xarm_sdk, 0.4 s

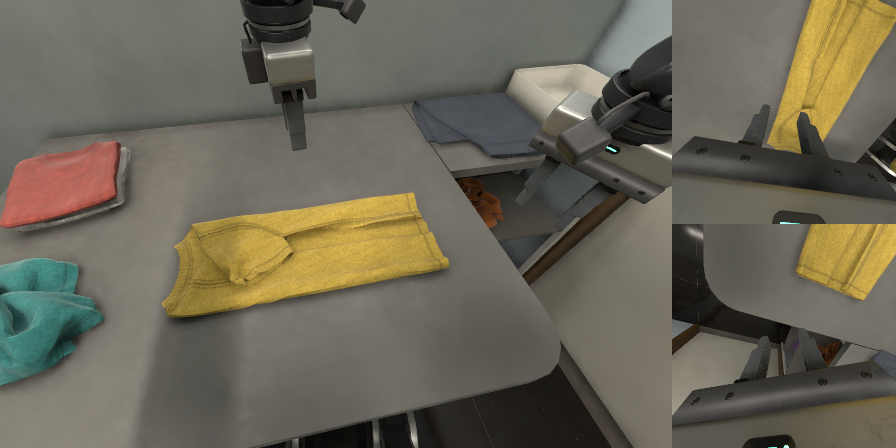R 355 -262 921, 9 0 -100, 73 68 7, 39. L 467 57 957, 5 0 -100, -96 -26 -5, 39. Base. Head 0 50. Camera 117 0 1174, 64 0 -77, 0 -100 0
right.set_servo_cartesian([355.4, -262.0, 920.8, 176.1, 3.4, 132.6])
right.set_gripper_position(302)
left.set_servo_cartesian([466.8, 57.2, 957.2, -177.1, -0.9, -74.7])
left.set_gripper_position(301)
base.move(0.0, 0.0, 0.0)
head.move(0.0, 50.3)

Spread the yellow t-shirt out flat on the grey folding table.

right.set_servo_cartesian([353.6, -251.0, 911.3, 174.6, 5.9, 145.3])
left.set_servo_cartesian([483.2, 19.7, 950.1, -175.7, -2.1, -57.5])
